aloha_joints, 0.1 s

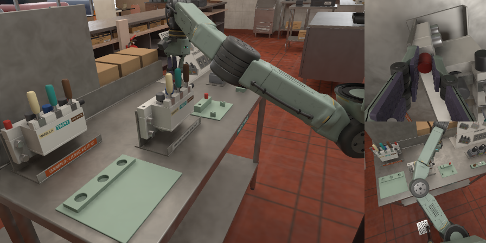R joints -34 120 87 67 70 108 -117, 803 -5 167, 1 13 -99, -99 13 0, 16. Torso joints 617. Base. Camera 236 731 481, 53 -71 -47, -81 -58 -3
[-0.594, 2.089, 1.515, 1.164, 1.222, 1.880, -2.050, 0.13, 0.617, 0.000, 0.000, 0.000]

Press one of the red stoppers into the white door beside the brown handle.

[-0.589, 2.091, 1.516, 1.158, 1.222, 1.883, -2.049, 0.32, 0.617, 0.000, 0.000, 0.000]
